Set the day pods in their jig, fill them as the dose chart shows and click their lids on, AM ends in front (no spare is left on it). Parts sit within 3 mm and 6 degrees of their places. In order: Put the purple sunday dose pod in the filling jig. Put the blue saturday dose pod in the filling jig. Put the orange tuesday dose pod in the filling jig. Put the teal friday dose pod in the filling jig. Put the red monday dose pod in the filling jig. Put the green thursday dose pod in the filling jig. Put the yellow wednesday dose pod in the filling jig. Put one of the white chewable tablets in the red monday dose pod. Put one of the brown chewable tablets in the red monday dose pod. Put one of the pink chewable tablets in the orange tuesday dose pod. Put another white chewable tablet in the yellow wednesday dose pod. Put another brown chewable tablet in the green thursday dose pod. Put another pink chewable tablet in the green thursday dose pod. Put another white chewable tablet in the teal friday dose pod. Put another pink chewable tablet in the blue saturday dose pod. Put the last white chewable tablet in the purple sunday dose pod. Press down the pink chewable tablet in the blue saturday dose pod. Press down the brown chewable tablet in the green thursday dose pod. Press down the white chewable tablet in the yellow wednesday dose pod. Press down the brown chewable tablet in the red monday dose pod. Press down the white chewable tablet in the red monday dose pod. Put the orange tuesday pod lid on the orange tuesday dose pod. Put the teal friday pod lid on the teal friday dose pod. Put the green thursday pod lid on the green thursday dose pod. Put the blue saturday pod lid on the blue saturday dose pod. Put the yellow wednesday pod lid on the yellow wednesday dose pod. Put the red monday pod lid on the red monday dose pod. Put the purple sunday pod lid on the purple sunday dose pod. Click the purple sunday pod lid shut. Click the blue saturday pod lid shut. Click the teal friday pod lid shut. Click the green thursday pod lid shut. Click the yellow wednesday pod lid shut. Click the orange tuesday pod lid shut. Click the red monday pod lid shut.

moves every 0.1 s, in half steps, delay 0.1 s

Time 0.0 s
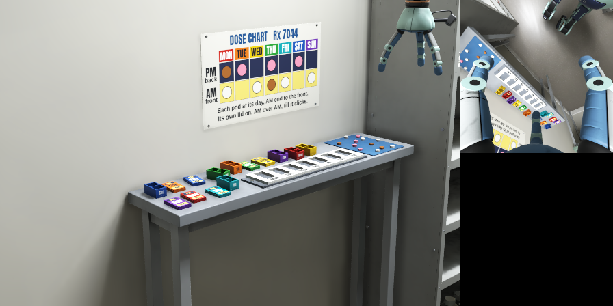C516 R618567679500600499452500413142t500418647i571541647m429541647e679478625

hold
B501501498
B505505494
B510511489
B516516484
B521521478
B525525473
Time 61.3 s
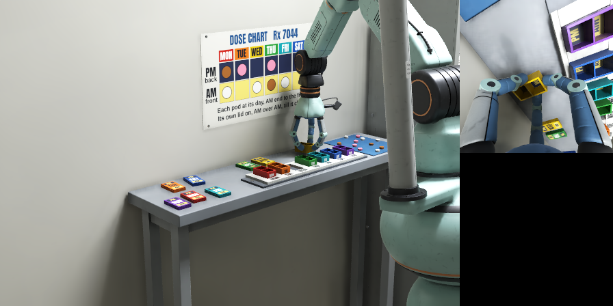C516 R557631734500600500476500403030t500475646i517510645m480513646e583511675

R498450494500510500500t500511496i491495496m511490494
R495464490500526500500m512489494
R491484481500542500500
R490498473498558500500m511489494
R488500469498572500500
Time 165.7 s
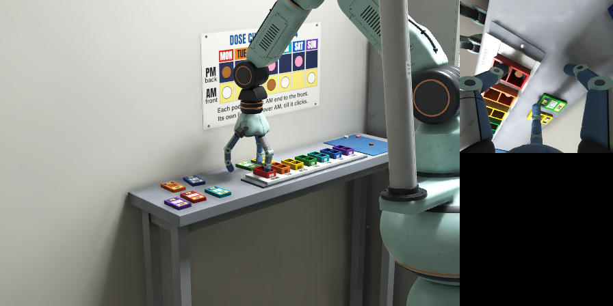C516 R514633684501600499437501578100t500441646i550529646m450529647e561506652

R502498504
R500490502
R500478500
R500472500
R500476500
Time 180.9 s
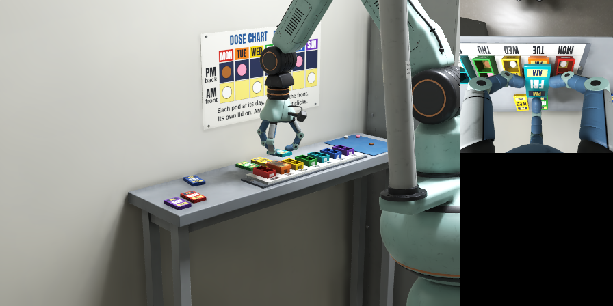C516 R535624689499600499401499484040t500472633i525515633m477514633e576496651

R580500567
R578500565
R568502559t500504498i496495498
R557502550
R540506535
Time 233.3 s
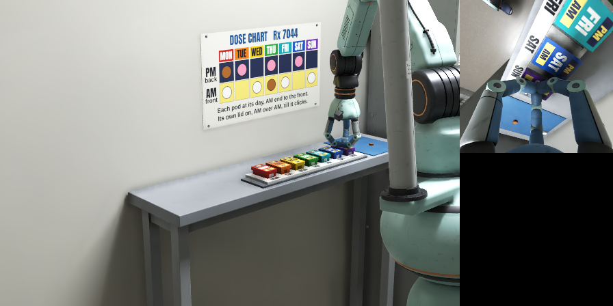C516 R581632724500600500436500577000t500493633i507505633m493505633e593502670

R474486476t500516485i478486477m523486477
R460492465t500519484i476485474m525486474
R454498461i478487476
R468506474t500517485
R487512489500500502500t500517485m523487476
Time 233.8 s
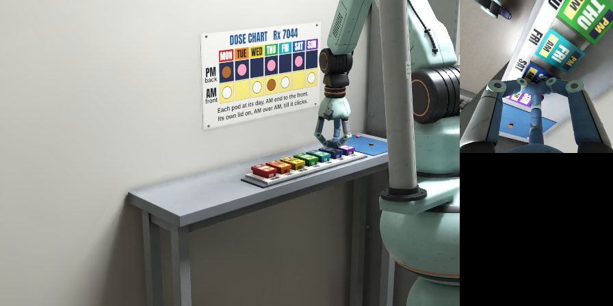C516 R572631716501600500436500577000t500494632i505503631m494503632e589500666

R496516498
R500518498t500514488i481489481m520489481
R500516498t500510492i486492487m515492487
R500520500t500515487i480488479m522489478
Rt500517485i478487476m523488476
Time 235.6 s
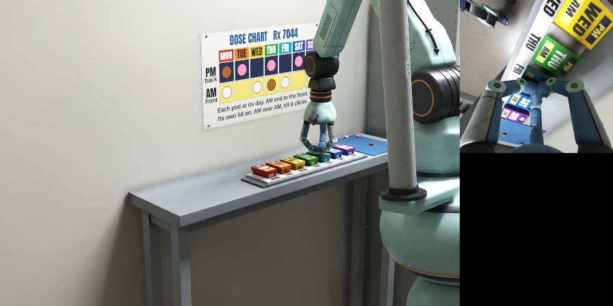C516 R562632708500600500436500577000t500494631i505503631m494503631e584499663

R500518500t500510492i486492487m515492487
R500520500t500516487i480488479m521489479
Rt500517486i478488477m523488477
Ri478487477m523487477
hold
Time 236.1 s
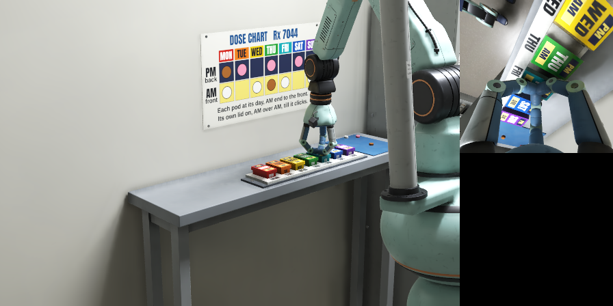C516 R562633708500600501436499577000t500494631i505503631m494503631e584500663

hold
R500504498
R498490498
R487486487
R472486476
R458492465
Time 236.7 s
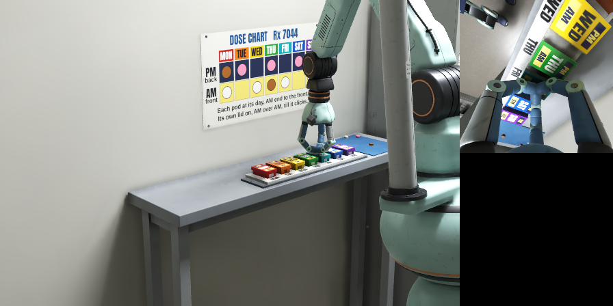C516 R558631705500600500436500577000t500494631i505503631m494502631e583498660

R452498463
R466506474
R483510487
R496516496
R500518500t500514489i481489482m520490482
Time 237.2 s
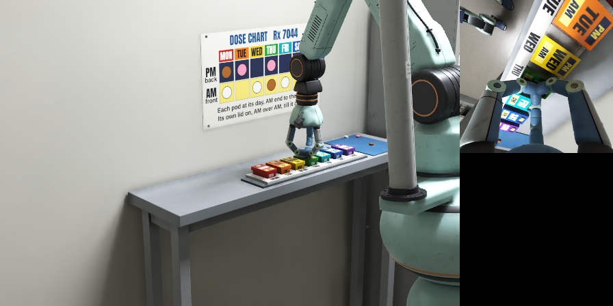C516 R551632699500600500436500577000t500494631i505503631m494502631e579498659

R500516500t500510492i486492487m515493487
R500520500t500516487i480489479m521489479
Rt500517486i478488477m523488477
Ri478487477m523487477
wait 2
R500504500
R498490498
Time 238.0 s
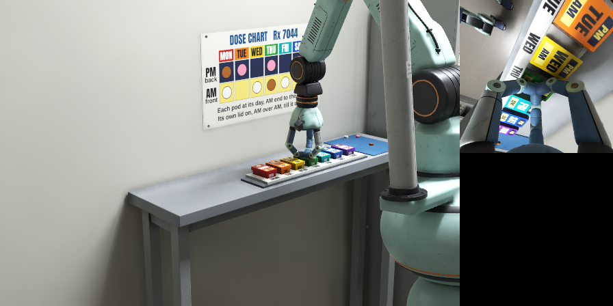C516 R551633699500600501436499577000t500494631i505503631m494503631e579499659

R487486489
R474486476
R462492465t500518485
R454498461
R468506472
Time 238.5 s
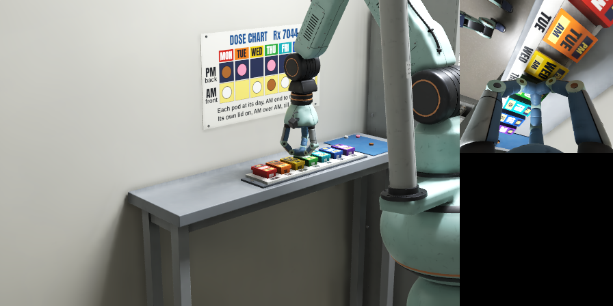C516 R545630694500600500436500577000t500494631i505503631m494503631e577497654

R485512487
R496516496t500517485
R500518498t500514488i481489481m520490481
R500516500t500510492i486492487m515492487
R500520500t500515487i480488479m521489479
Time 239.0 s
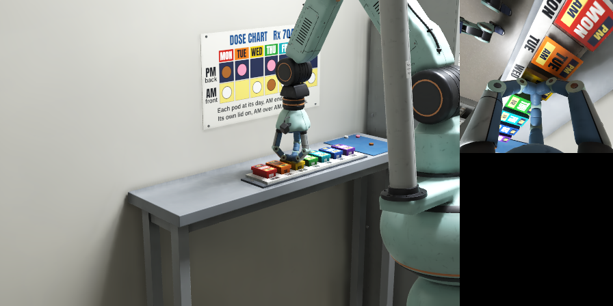C516 R542633691500600501436499577000t500494631i505503631m494503631e575499655

Rt500517486i478487477m523488477
Rm523488477
Rm523487477
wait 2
R500504500
R498492498
R487486489
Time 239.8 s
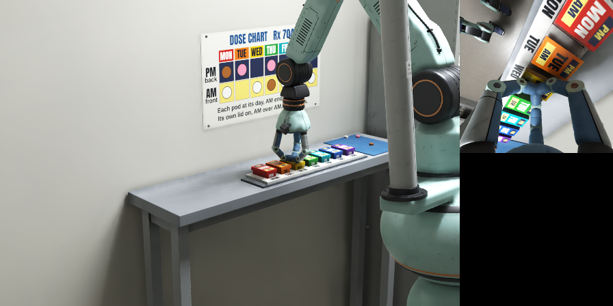C516 R541633691500600500436500577000t500494631i505503631m494503631e575498655

R474484476
R460490465
R454498463
R466506474
R485512487
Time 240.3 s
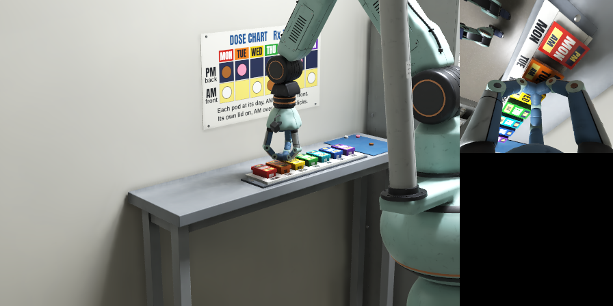C516 R533630684500600501436500577000t500494631i505503631m494503632e571498651

R496516496
R500518500t500514488i481489481m520490481
R500518500t500510492i486492487m515492487
R500520500t500515487i480488479m521489479
Rt500517486i478487477m523488477
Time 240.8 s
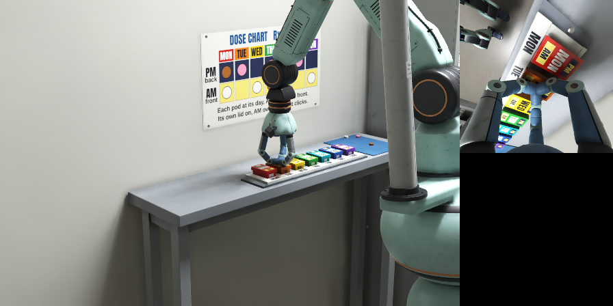C516 R532633683500600501436499577000t500494631i505503631m494502631e570499652

R500518500
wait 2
R500504500
R498490498
R487486489m523487477
R474486476m523487476
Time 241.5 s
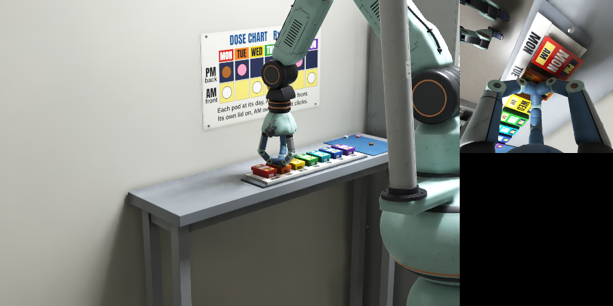C516 R531632682500600500436500577000t500494631i505503631m494503631e570498650

R458492463
R451498459
R466506472
R485510487
R496516496
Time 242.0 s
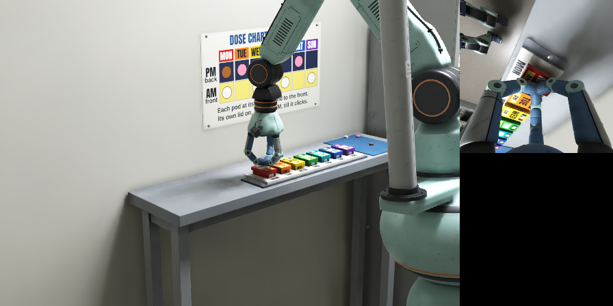C516 R522631674500600501436500577000t500494631i505503631m494502631e566500647

R500518500t500514488i481489481m520490481
R500516500t500510492i486492487m515493487
R500520500t500515487i480488479m521489479
Rt500517486i478488477m523488477
hold
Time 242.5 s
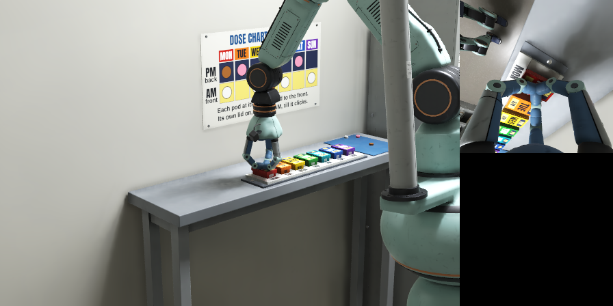C516 R521633674500600501436499577000t500494631i505503631m494502631e565500648

Ri478487477
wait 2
R500502500
R500484502t500517487i478487478m523488478
R504458504500494500500t500503500i490494495m511495495
R510434507500488500500t500473514i522512514m479513514
R521438515500474500500t500446516i549528516m454528516
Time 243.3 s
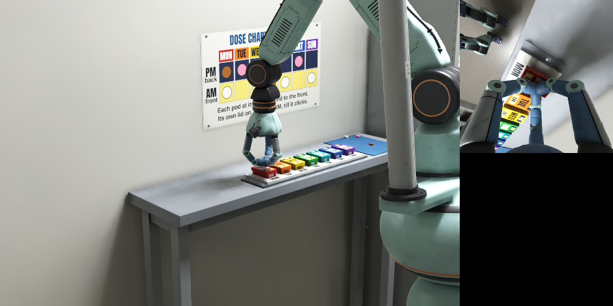C516 R522627675500600501433500575000t500493633i505503633m494502633e570496645

R530448526500460500500t500445512i547527513m453528512
R540452537500446500500t500461502i539523503m461523503
R551448543500432498500
R555446546500428498500
R555444546500428498500t500497500
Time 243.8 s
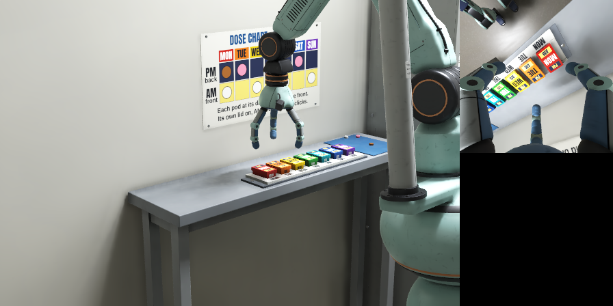C516 R532612683499600500406499535116t500434647i557533647m443533647e582489642

R547452541500434498500
R538462533500446498500
R526472524502464498500
R517484513502478498500
R508494507
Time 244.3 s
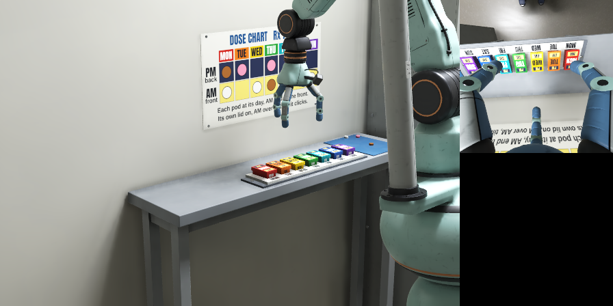C516 R543601692499600500401499489120t500432647i559534646m442534646e589486640

R502498502500496500500
hold
hold
hold
hold
